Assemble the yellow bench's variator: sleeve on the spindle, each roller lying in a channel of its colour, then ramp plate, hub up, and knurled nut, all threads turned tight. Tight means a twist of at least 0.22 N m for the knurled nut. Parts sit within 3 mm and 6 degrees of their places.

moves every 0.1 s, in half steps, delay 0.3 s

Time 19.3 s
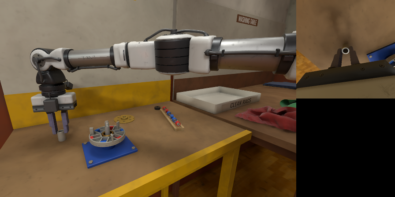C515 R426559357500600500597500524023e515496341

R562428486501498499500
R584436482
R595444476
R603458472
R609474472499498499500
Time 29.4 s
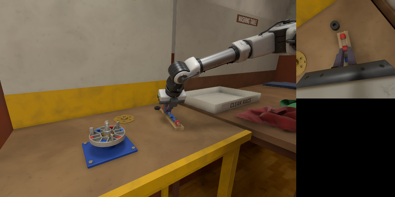C515 R521560413490583554598500518013e613483377

R500494500
hold
hold
hold
hold
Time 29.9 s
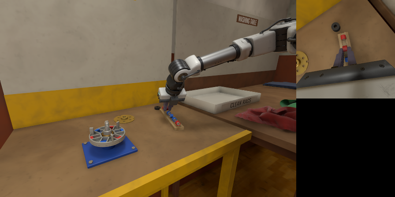C515 R521558413489583555598500519013e614481377

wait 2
R501490493
R499482486500502500500
R489476474496510499500
R473476462491518498500
R456476447487526499500
R447474439484532499500
R444472433483534501500
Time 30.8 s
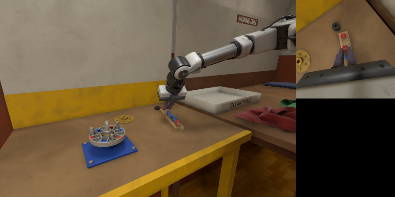C515 R520555410491583554599500516013e613480377

R441472431483534501500
R441472431485536502500
R441472431483536504500
R440472432485536505500
R440474432483534506500
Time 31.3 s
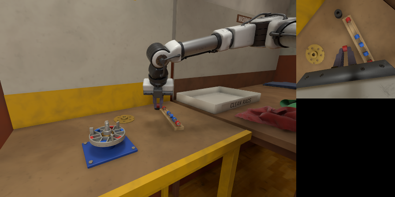C515 R508549395504590543599500489013e594478379

R439474431483534506500
R439474431485534508500
R437476429486534509500
R439480431486536509500
R437486429485536511500
